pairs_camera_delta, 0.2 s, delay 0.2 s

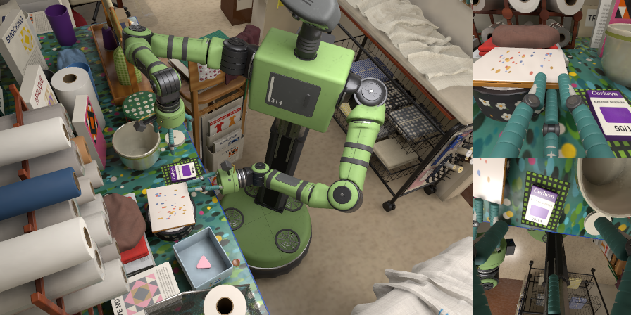R -195 -59 1115, -6 59 81, -91 -37 20, 102. L -144 94 1142, -97 17 -19, -18 -98 7, 18. Camera 2055, 6 -58 -81

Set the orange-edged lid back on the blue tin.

R: position x=+0 y=+0 z=+0 | L: position x=+7 y=-5 z=-21 rotation rx=+0.0 ry=+0.1 rz=+0.1 grip=-18
